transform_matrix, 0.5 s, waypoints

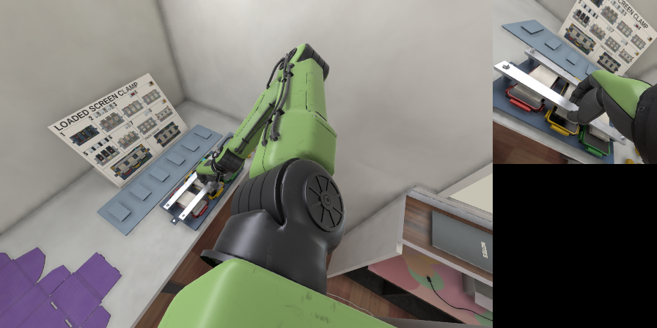R 350 -368 58, -1 1 -100, 99 -16 -2, 17, tips 15 31 124, 23 63 125, 6 63 126, -10 43 56. Base. Head -68 53. Camera 78 -70 673, 23 -56 -79, -93 -37 0
matrix: 0.164 0.986 -0.014 0.350 0.986 -0.164 0.008 -0.368 0.006 -0.015 -1.000 0.058; gripper: 0.017; thumb: 0.015 0.031 0.124; index: 0.023 0.063 0.125; middle: 0.006 0.063 0.126; ring: -0.010 0.043 0.056
base: 0.000 0.000 0.000
head: -1.191 0.918

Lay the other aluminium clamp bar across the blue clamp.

matrix: 0.164 0.986 -0.014 0.349 0.986 -0.164 0.010 -0.366 0.007 -0.016 -1.000 0.057; gripper: 0.003; thumb: 0.016 0.047 0.119; index: 0.022 0.055 0.123; middle: 0.006 0.054 0.122; ring: -0.011 0.042 0.056
base: 0.000 0.000 -0.001
head: -1.188 0.918
